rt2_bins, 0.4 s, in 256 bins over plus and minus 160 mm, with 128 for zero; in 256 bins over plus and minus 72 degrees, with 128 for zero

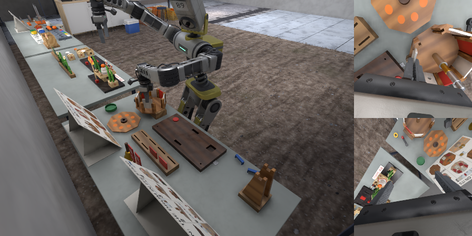R 510 -210 472, 0 0 -100, 34 94 0, 110. L 373 28 140, -1 0 -100, -51 -86 0, 4. Base. Camera 623 1008 800, -33 -70 -63, -90 43 -1

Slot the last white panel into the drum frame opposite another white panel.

0 128 128 128 128 128 128 0 128 128 108 128 128 128 255 128 128 128
